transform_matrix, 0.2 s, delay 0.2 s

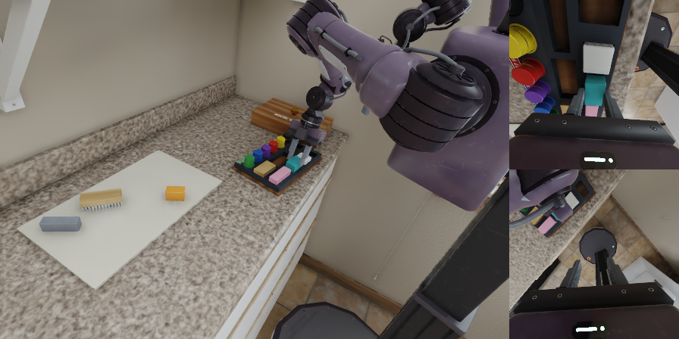R 268 -81 291, 0 0 -100, -39 -92 0, 48. L 428 -12 56, -5 29 -96, -98 -19 0, 35. Base. Camera -37 670 577, 56 -59 -59, -65 -75 13
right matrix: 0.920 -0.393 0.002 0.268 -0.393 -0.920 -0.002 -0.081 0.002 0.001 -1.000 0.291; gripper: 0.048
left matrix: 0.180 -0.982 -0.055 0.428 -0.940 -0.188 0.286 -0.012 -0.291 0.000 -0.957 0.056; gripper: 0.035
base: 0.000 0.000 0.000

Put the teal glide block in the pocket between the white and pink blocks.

right matrix: 0.920 -0.393 0.002 0.267 -0.392 -0.920 -0.003 -0.081 0.003 0.002 -1.000 0.291
left matrix: 0.180 -0.982 -0.054 0.428 -0.939 -0.188 0.287 -0.012 -0.292 -0.001 -0.957 0.047; gripper: 0.001
